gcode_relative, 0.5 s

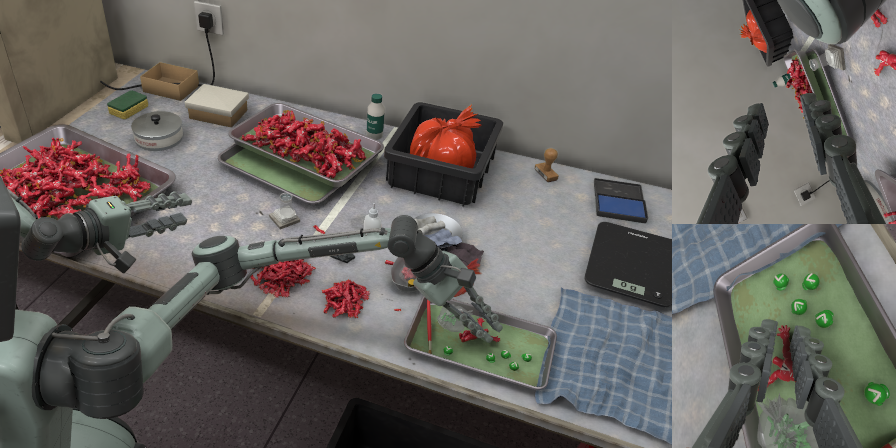R 401 -769 44, -11 -69 -72, -63 60 -49, 15. L 447 -193 209, 75 -60 -28, -13 29 -95, 32. Camera -468 -597 979, 76 10 -64, 14 -99 1

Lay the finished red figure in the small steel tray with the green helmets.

T1 G91 G1 X-10.8 Y29.7 Z62.8
T2 G91 G1 X0.0 Y-0.1 Z0.0
